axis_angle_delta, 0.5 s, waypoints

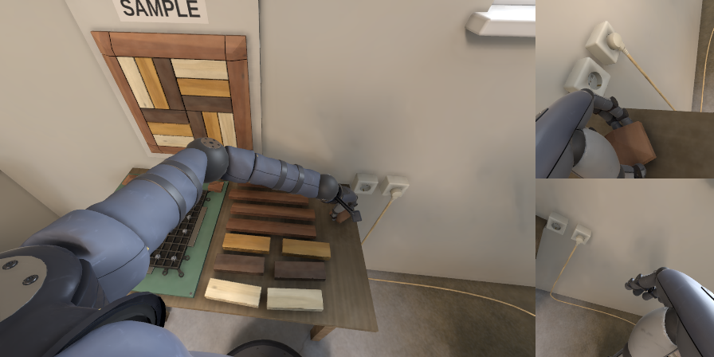R 380 -360 386, 0 0 -100, 100 0 0, 96, tips 15 -12 123, 21 106 124, 4 106 125, -13 107 122, -28 104 102. L 614 -26 28, 4 -3 -100, -84 54 -5, 45, tips 15 -14 125, 24 -74 125, 7 -74 125, -10 -43 57, -22 -41 52. Base. Head 24 47. Camera 123 32 655, 62 28 -73, 41 -91 0

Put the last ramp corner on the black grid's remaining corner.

right position: 0.0 0.0 0.0
left position: -2.6 0.5 -0.1; rotation: 0.01 -0.02 1.00 20.9; gripper: 3.0; thumb: 0.0 -0.8 -0.1; index: 0.0 0.4 -0.1; middle: 0.0 0.3 0.0; ring: 0.0 0.0 0.0; little: 0.1 0.0 0.1
base: 0.0 0.0 0.0
